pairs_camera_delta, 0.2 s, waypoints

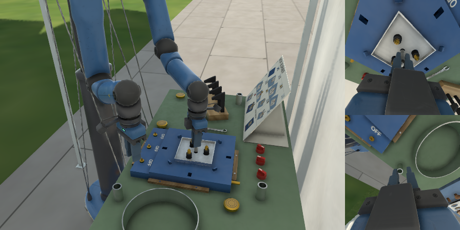R -126 128 926, 1 86 52, 64 39 -67, 24. L 93 108 1124, 2 85 52, -28 -49 82, 12. Base. Camera 768, -1 -85 -52

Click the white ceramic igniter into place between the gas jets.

R: position x=+0 y=+0 z=+0 | L: position x=+0 y=+8 z=+5 rotation rx=-0.1 ry=+0.0 rz=+0.0 grip=-12 | base forward=+0 left=+0 turn_left=+0.0
